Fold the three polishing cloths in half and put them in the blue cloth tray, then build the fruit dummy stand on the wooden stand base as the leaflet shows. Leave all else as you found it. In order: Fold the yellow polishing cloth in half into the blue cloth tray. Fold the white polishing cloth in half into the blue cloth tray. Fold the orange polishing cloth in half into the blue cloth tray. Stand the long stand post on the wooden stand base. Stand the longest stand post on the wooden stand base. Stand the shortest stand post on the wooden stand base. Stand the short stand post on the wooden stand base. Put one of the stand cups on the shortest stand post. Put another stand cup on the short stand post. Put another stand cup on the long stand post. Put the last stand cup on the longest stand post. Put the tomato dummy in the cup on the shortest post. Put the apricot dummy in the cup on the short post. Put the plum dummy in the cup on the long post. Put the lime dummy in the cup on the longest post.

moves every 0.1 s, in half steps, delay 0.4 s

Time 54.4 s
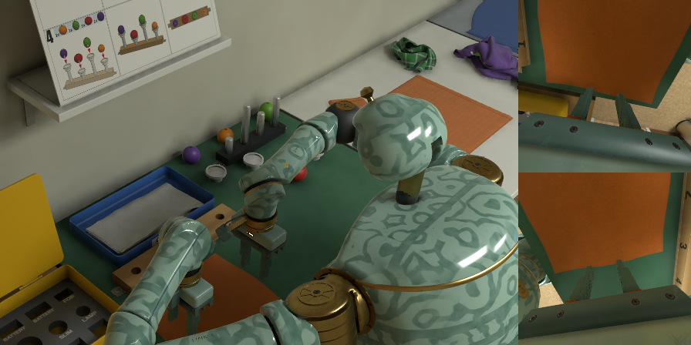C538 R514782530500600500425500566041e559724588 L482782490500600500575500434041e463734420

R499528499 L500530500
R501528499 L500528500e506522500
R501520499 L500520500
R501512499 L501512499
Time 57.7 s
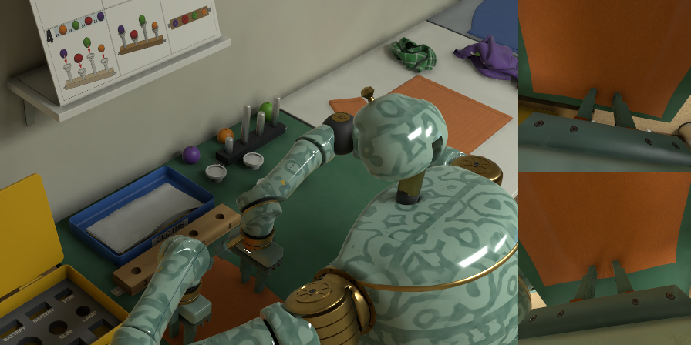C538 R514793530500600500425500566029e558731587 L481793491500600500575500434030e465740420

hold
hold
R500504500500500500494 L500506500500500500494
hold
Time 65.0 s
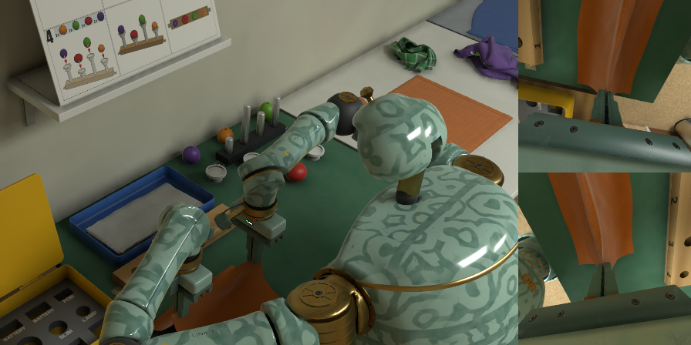C538 R513773530500600500425500566002e558718587 L481773492500600500575500434003e462730422

R479466537512500513500 L479464537512500513500
R476474542512500513500e515480508 L476472542512500513500
R473480548512500513500e514488509 L473478548512500513500
R471484552513500515500e515490511 L472486549512500513500
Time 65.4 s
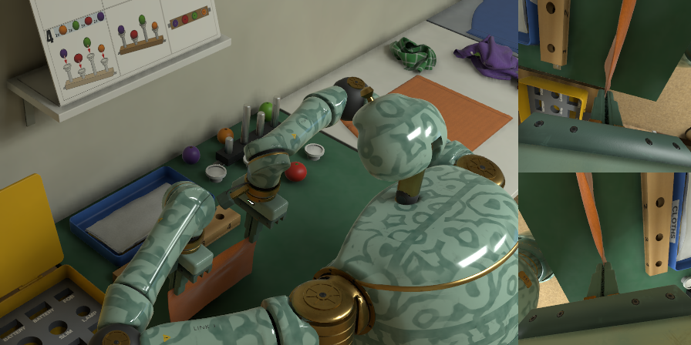C538 R511762535491599508425488566002e560708588 L478762496491599508575512435003e462724424

R470488553513500515500 L469488552512500513500
R471490552512500513500 L470490553513500515500
R471490555512500513500 L471490555513500515500
R471490555512502513500 L470490553512500513500
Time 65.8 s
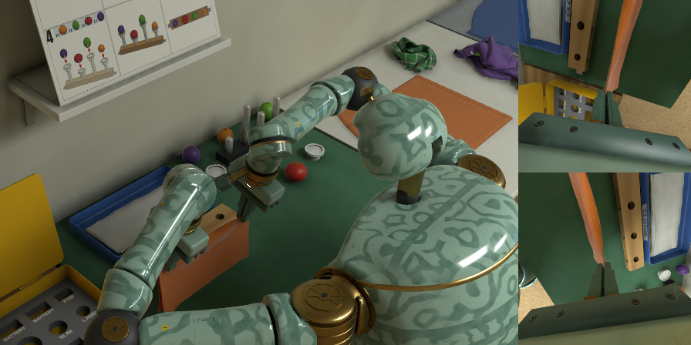C538 R506756543481597516427475564002e564703589 L473756505482597516573525436003e460723430

R471490555512500513500 L470490553512500513500e499524538
R470490553512500513500 L470490553513500515500
R470490553513500515500 L470490553512500516500
R470490553513500515500 L469490552512500516500
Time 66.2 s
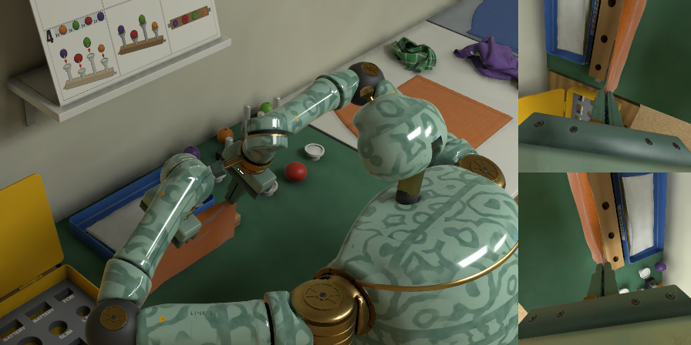C538 R499753555472593524430463561002e567702592 L466754517472593525570537439003e459725438

R470490553512500513500 L469490552513500515500
R470492553512500513500 L469492552512500513500
R467492553512500513500 L466494552512500513500
R467494550511500512500 L464496550511500512500
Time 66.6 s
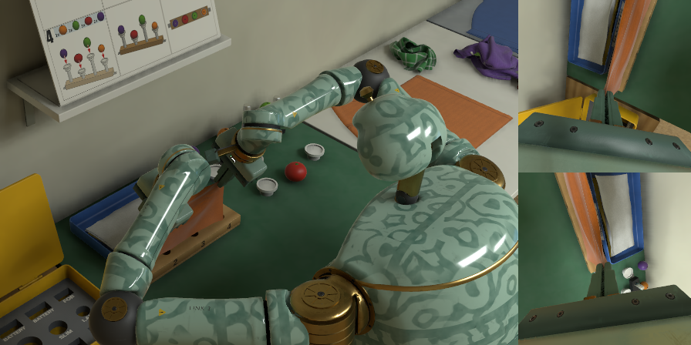C538 R492752567463587532435451558002e569702594 L459751528463587532566549442003e459729446

R465498547508500509500 L463500546508500509500
R463500546507500507500 L462502544507500507500
R463502546505500506500 L462502544505500509500
R462502544505500506500 L461504543505500509500
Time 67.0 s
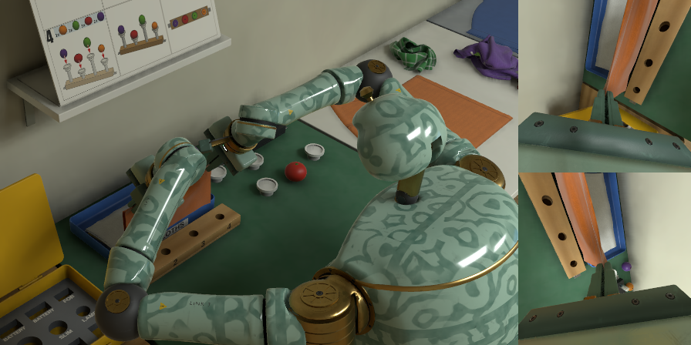C538 R485750578455580539440440553002e571703596 L452750540455581539561559447003e460733453

R462504544507500507500 L461504543507500507500
R461508543507500507500 L459508541505500506500
R462510542505500506500 L461510540505500506500
R464514537504500504500 L462516536505500506500
